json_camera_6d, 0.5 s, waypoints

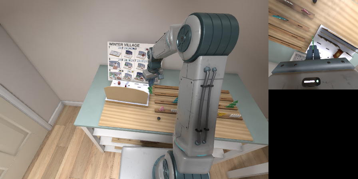R 107 -34 789, 0 64 77, -92 31 -26, 3. Base. Camera 1542, 0 -64 -77
{"arm": {"position": [0.107, -0.034, 0.789], "rotation": [0.403, 0.704, -0.585, -0.915, 0.308, -0.259], "gripper": 0.003}, "base": [0.000, 0.000, 0.000]}

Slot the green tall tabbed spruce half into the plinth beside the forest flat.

{"arm": {"position": [0.076, -0.033, 0.809], "rotation": [0.924, 0.294, -0.245, -0.383, 0.707, -0.595], "gripper": 0.000}, "base": [0.000, 0.000, 0.000]}
